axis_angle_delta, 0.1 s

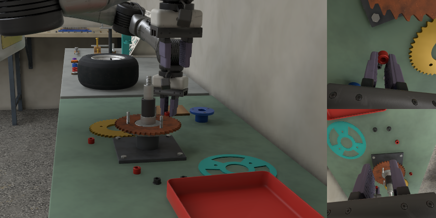R 505 -334 271, 0 0 -100, -97 -24 0, 30. L 523 3 68, -3 -7 -100, -92 39 0, 16. Base. Camera 419 -1238 418, 7 96 -27, 100 -6 3

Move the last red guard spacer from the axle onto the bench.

right position: 0.0 0.0 0.0
left position: 0.5 1.0 -3.8; rotation: 0.48 -0.88 0.05 0.1; gripper: 0.9
base: 0.0 0.0 0.0
